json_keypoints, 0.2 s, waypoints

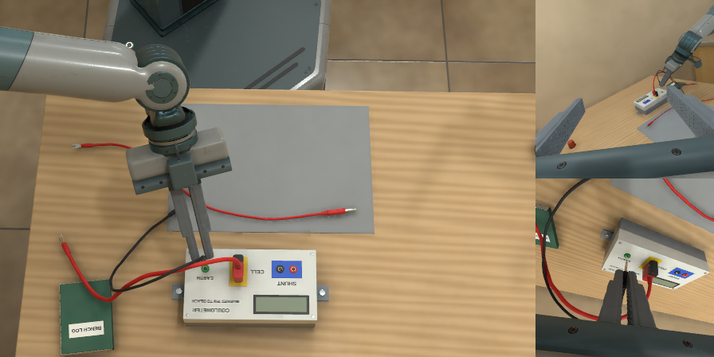R 604 -472 888, 60 -26 -75, 39 92 0, 8. L 559 78 1101, 37 -92 -7, -92 -36 -16, 128. Camera 912 -635 1997, -28 25 -93, 63 77 2
{"right": {"points": [531.2, -440.9, 978.0, 598.4, -484.3, 887.5, 609.3, -458.9, 887.6]}, "left": {"points": [514.0, 188.9, 1109.9, 490.8, 51.4, 1089.2, 626.8, 104.5, 1113.1]}}

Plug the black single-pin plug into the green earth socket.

{"right": {"points": [531.2, -441.0, 977.8, 599.4, -481.0, 886.9, 607.3, -462.6, 887.0]}, "left": {"points": [514.7, 189.7, 1109.7, 491.5, 52.1, 1089.2, 627.6, 105.2, 1113.2]}}
